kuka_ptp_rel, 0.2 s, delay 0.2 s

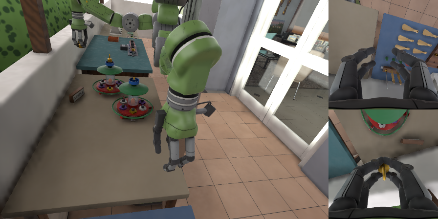R joints 8 -17 85 44 120 147 39, 496 -259 276, 1 -1 -100, 28 96 -1, 0, tips 19 -3 146, 18 4 146, -18 6 146, -18 -4 146. L joints 83 -2 74 42 62 -150 -100, 135 655 284, 0 0 -100, -21 98 0, 36, tips 18 26 147, 18 -26 147, -18 -26 147, -18 26 147. Torso joints 847. Base. Camera 247 942 611, -23 -81 -54, -97 18 13

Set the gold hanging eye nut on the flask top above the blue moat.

R: PTP_REL {A1 -6.51, A2 -3.25, A3 0.09, A4 4.69, A5 -4.25, A6 4.67, A7 1.49}
L: PTP_REL {A1 -0.04, A2 -0.25, A3 1.35, A4 -1.45, A5 -0.72, A6 0.85, A7 -0.67}
SET_torso({t1 -1.5})
